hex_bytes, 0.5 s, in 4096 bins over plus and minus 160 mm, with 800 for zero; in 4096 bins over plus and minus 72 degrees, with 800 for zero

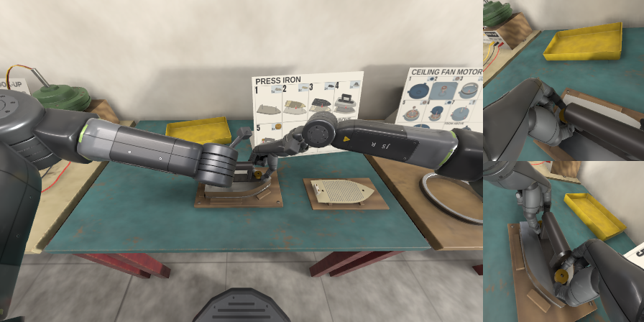R 55 408 323, -19 96 -23, -77 0 64, 12, tips 15 30 124, 15 68 125, 6 45 64, -10 41 56, -22 41 51. L -80 406 318, 19 96 23, 77 0 -64, 13, tips 15 -28 124, 15 -69 125, 7 -44 65, -10 -41 58, -22 -40 53. Base. Head 0 37. Camera 480, 0 73 68, 100 0 0

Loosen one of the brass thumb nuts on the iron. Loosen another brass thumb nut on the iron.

7E28107ED7A07FF94AE0D8008008008008008008008008008008008008008008008147F18047487FBA5ADC2800800800800800800800800800800800800800800800800800800800800
